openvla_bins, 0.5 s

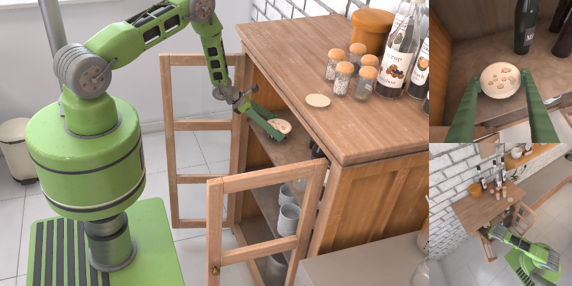R 269 -66 1731, 75 47 46, 9 62 -78, 114. Camera 1898, 2 -78 -62

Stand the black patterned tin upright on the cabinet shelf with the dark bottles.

128 128 128 128 128 128 248
